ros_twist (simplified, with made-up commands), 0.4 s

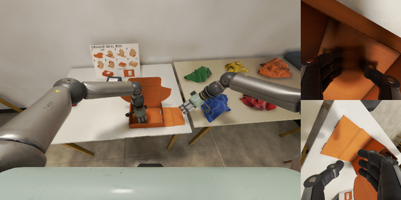R 523 -232 125, -1 51 -86, -69 62 37, 30, tips 0 -24 145, 23 23 146, 0 23 146, -23 23 146. L 504 72 20, -1 0 -100, 91 42 -1, 35, tips 0 26 144, 23 -26 146, 0 -26 146, -23 -26 146. Base. Head 0 54. Camera 123 -1 778, 58 0 -81, 0 -100 0

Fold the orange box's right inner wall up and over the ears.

right_twist: {linear: {x: 0.027, y: -0.056, z: -0.071}, angular: {x: 0.19, y: 0.77, z: -1.03}}
right_gripper: {position: 0.030}
right_thumb: {thumb_x: 0.000, thumb_y: 0.000, thumb_z: 0.000}
right_index: {index_x: 0.000, index_y: 0.000, index_z: 0.000}
right_middle: {middle_x: 0.000, middle_y: 0.000, middle_z: 0.000}
right_ring: {ring_x: 0.000, ring_y: 0.000, ring_z: 0.000}
left_twist: {linear: {x: 0.000, y: 0.000, z: 0.000}, angular: {x: 0.00, y: 0.00, z: 0.00}}
left_gripper: {position: 0.020}
left_thumb: {thumb_x: 0.000, thumb_y: 0.000, thumb_z: 0.000}
left_index: {index_x: 0.000, index_y: 0.000, index_z: 0.000}
left_middle: {middle_x: 0.000, middle_y: 0.000, middle_z: 0.000}
left_ring: {ring_x: 0.000, ring_y: 0.000, ring_z: 0.000}
cmd_vel: {linear: {x: 0.000, y: 0.000}, angular: {z: 0.000}}
head: {pan: 0.00, tilt: 0.00}
